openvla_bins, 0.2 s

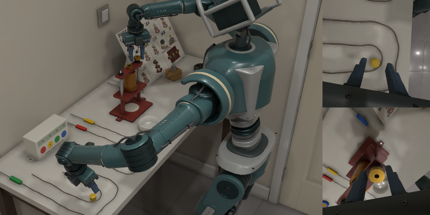R -107 -220 1936, 1 82 57, 93 -22 30, 38. L -246 275 1540, 23 63 75, 75 37 -54, 40. Base. Camera 2021, 0 -82 -57

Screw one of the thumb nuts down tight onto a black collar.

128 128 128 128 62 81 89 128 128 128 128 128 128 92 128 128 128
